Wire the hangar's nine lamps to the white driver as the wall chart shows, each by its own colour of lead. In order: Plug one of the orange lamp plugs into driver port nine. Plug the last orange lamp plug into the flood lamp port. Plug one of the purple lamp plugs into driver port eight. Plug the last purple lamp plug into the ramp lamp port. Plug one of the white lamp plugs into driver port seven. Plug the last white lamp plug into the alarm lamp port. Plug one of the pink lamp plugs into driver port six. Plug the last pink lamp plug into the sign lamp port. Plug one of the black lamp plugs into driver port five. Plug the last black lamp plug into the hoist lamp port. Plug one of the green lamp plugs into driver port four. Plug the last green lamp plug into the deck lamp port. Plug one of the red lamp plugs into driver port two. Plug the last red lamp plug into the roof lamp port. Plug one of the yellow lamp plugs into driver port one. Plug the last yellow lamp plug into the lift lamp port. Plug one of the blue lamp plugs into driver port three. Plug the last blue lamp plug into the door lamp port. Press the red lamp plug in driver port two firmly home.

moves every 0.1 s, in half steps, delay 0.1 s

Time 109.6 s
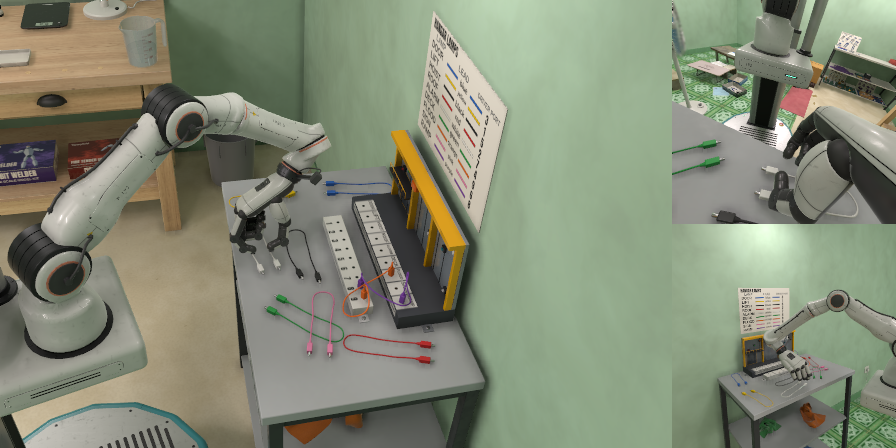C540 R471792573509593464405498470011t524543655i525590657m509562605r486557594l470555585e434681547

R483502513486482491500
R486502509488486491500
R489500506491488494500
R495498503495494497500
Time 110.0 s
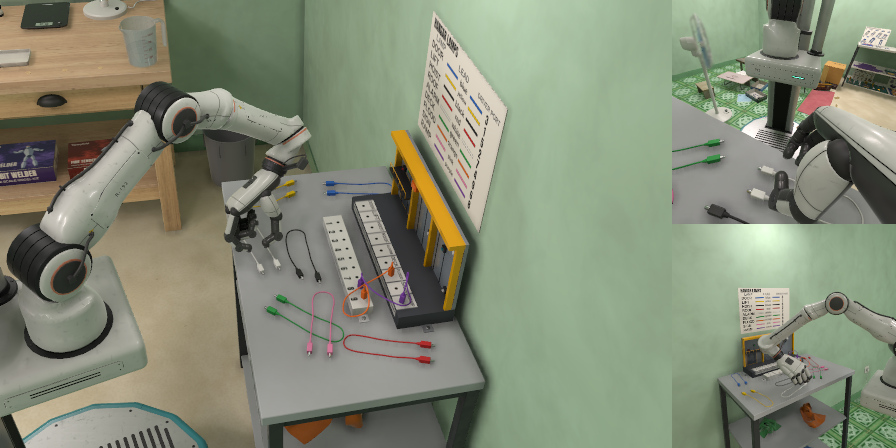C540 R469792575519588457408500460011t524543655i525590657m509562605r486557594l470555585e430683552

R498498500
hold
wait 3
R499500496
hold
